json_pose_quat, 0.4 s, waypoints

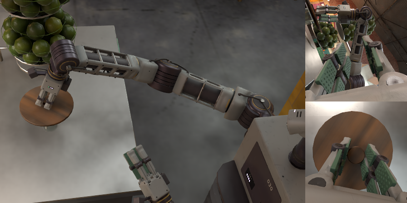R 770 -368 158, 32 -11 -94, -34 -94 0, 32. L 511 -114 163, 42 -79 45, -14 43 89, 36. Camera 683 498 1190, -20 -61 -77, -98 18 11
{"right": {"position": [0.770, -0.368, 0.158], "rotation": [0.027, 0.971, -0.169, 0.167], "gripper": 0.032}, "left": {"position": [0.511, -0.114, 0.163], "rotation": [0.833, 0.505, 0.147, 0.172], "gripper": 0.036}}

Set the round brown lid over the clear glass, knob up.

{"right": {"position": [0.769, -0.368, 0.159], "rotation": [0.030, 0.971, -0.173, 0.165], "gripper": 0.054}, "left": {"position": [0.510, -0.115, 0.164], "rotation": [0.833, 0.505, 0.146, 0.172]}}
